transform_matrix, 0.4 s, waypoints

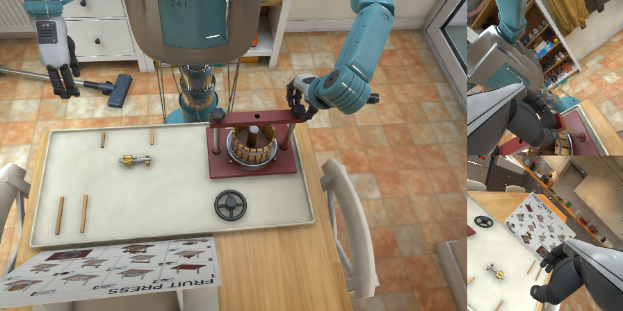R 423 -269 289, 0 0 -100, 100 0 0, 39, tips 15 20 124, 22 74 126, 4 73 125. L 461 242 207, 1 -2 -100, 97 24 0, 34, tips 14 -22 125, 20 -71 126, 4 -72 126. Base. Camera 932 -12 860, -47 10 -88, 10 99 6
right matrix: 0.004 1.000 -0.001 0.423 1.000 -0.004 0.000 -0.269 0.000 -0.001 -1.000 0.289; gripper: 0.039; thumb: 0.015 0.020 0.124; index: 0.022 0.074 0.126; middle: 0.004 0.073 0.125
left matrix: -0.243 0.970 0.008 0.461 0.970 0.243 -0.017 0.242 -0.018 0.004 -1.000 0.207; gripper: 0.034; thumb: 0.014 -0.022 0.125; index: 0.020 -0.071 0.126; middle: 0.004 -0.072 0.126
base: 0.000 0.000 0.000

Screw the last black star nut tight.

right matrix: 0.006 1.000 -0.001 0.422 1.000 -0.006 0.001 -0.269 0.001 -0.001 -1.000 0.289; thumb: 0.015 0.019 0.124; index: 0.021 0.074 0.126
left matrix: -0.932 0.361 0.029 0.460 0.361 0.933 -0.005 0.241 -0.029 0.005 -1.000 0.207; gripper: 0.040; thumb: 0.015 -0.019 0.125; index: 0.021 -0.074 0.125; middle: 0.004 -0.074 0.125
